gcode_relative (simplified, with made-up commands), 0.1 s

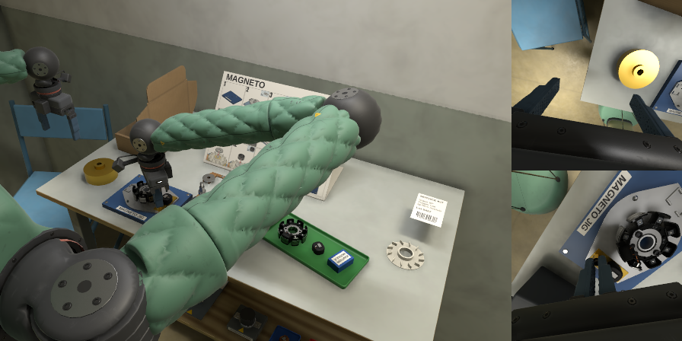R 562 69 50, 0 0 -100, 62 78 0, 7. L 603 436 150, 0 0 -100, 0 -100 0, 110. Base. Camera -133 -546 818, 73 34 -59, 43 -90 2

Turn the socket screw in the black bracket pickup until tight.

T1 G91 G1 X0.0 Y0.0 Z0.0 A0.0 B0.0 C-10.1 S0.0
